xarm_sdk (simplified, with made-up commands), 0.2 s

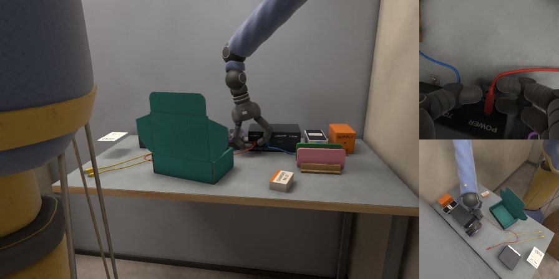R 422 -746 36, -15 -23 -96, 47 84 -27, 18, tips 0 -21 158, 15 19 160, -15 20 160. Base. Camera -478 -249 400, 90 -31 -31, -34 -94 -5
arm.set_servo_cartesian([422.0, -746.1, 36.0, -164.1, -1.0, 150.3])
arm.set_gripper_position(99)
arm.move_thumb(0.0, -20.7, 158.3)
arm.move_index(15.2, 19.2, 160.0)
arm.move_middle(-15.2, 20.0, 159.9)
base.move(0.0, 0.0, 0.0)

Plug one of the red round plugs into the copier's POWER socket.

arm.set_servo_cartesian([422.0, -746.0, 36.0, -164.1, -1.1, 150.3])
arm.set_gripper_position(52)
arm.move_thumb(0.0, -16.7, 158.3)
arm.move_index(15.2, 14.8, 160.0)
arm.move_middle(-15.2, 15.7, 160.0)
